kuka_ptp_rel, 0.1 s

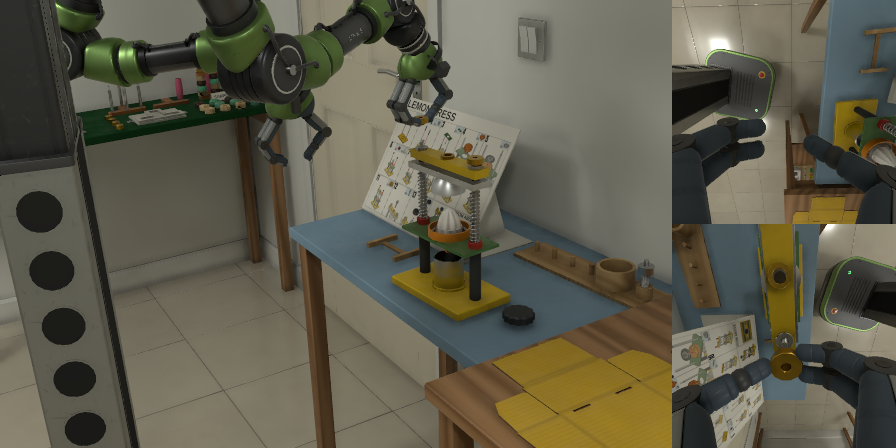R joints -40 24 80 -14 -66 -157, 548 146 328, -1 0 -100, -94 -33 1, 21, tips 0 -19 129, 12 18 130, -12 20 130. L joints -27 -34 130 -24 -64 -141, 302 156 282, 0 0 -100, 99 13 0, 34, tips 0 27 130, 12 -25 131, -12 -25 131. Torso joints 837. Base. Camera 59 -1288 732, 20 91 -37, 97 -24 -7

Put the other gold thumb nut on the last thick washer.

R: PTP_REL {A1 0.03, A2 -0.07, A3 -0.97, A4 -0.10, A5 1.01, A6 0.24}
R: GRIP(6.3)
L: GRIP(34.1)
